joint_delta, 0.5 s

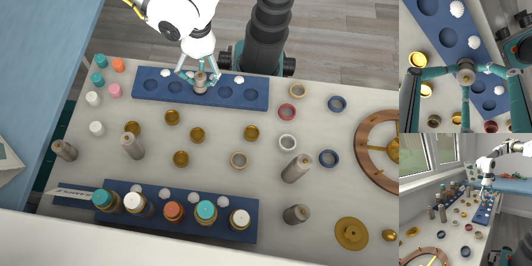R joints 115 62 -123 131 -95 72 126, 357 -211 76, 0 0 -100, -52 86 0, 30, tips 0 -20 198, 19 12 199, -19 11 199. Torso joints 261. Base. Camera 812 -128 779, -38 -8 -92, -14 99 -3

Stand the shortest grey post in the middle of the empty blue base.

R485508496489494483483486t500523492i469484487m531481486 B500500500
